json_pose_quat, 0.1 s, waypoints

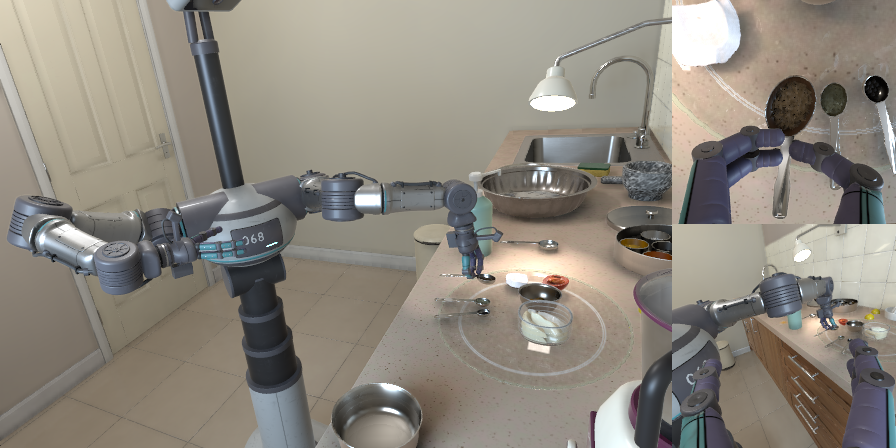R 294 -95 232, -15 99 -7, 99 14 -4, 83, tips 0 -50 96, 8 49 97, -8 49 97. L 395 354 45, 17 9 -98, 50 -86 1, 3, tips 0 9 84, 8 -5 85, -8 -5 85. Camera 1018 -223 509, -85 39 -36, 45 88 -12
{"right": {"position": [0.294, -0.095, 0.232], "rotation": [0.525, -0.489, -0.544, -0.435], "gripper": 0.083, "thumb": [0.000, -0.050, 0.096], "index": [0.008, 0.049, 0.097], "middle": [-0.008, 0.049, 0.097]}, "left": {"position": [0.395, 0.354, 0.045], "rotation": [0.022, -0.961, -0.259, -0.093], "gripper": 0.003, "thumb": [0.000, 0.009, 0.084], "index": [0.008, -0.005, 0.085], "middle": [-0.008, -0.005, 0.085]}}

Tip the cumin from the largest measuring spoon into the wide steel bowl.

{"right": {"position": [0.293, -0.095, 0.231]}, "left": {"position": [0.416, 0.287, 0.074], "rotation": [0.000, -0.937, -0.338, -0.087], "gripper": 0.000, "thumb": [0.000, 0.007, 0.083], "index": [0.008, -0.003, 0.084], "middle": [-0.008, -0.002, 0.084]}}
